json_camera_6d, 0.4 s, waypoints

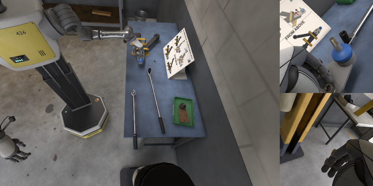R -633 316 730, -7 50 87, 60 71 -36, 43, tips 14 21 134, 25 81 135, 7 80 136, -11 81 131. L -20 -378 1285, -8 50 86, -94 -33 10, 22, tips 15 -32 134, 26 -70 135, 7 -70 135, -11 -44 67. Base. Camera 1025, 7 -50 -87
{"right": {"position": [-0.633, 0.316, 0.730], "rotation": [0.799, -0.493, 0.344, 0.597, 0.715, -0.364], "gripper": 0.043, "thumb": [0.014, 0.021, 0.134], "index": [0.025, 0.081, 0.135], "middle": [0.007, 0.080, 0.136], "ring": [-0.011, 0.081, 0.131]}, "left": {"position": [-0.020, -0.378, 1.285], "rotation": [-0.338, 0.799, -0.497, -0.937, -0.332, 0.104], "gripper": 0.022, "thumb": [0.015, -0.032, 0.134], "index": [0.026, -0.070, 0.135], "middle": [0.007, -0.070, 0.135], "ring": [-0.011, -0.044, 0.067]}, "base": [0.000, 0.000, 0.000]}

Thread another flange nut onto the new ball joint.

{"right": {"position": [-0.633, 0.317, 0.730], "rotation": [0.799, -0.493, 0.344, 0.597, 0.715, -0.364], "gripper": 0.043, "thumb": [0.014, 0.020, 0.135], "index": [0.025, 0.080, 0.135], "middle": [0.007, 0.080, 0.136], "ring": [-0.011, 0.081, 0.131]}, "left": {"position": [-0.019, -0.376, 1.284], "rotation": [0.553, 0.742, -0.379, -0.831, 0.452, -0.325], "gripper": 0.023, "thumb": [0.016, -0.031, 0.134], "index": [0.025, -0.071, 0.135], "middle": [0.007, -0.070, 0.135], "ring": [-0.011, -0.043, 0.071]}, "base": [0.000, 0.000, 0.000]}
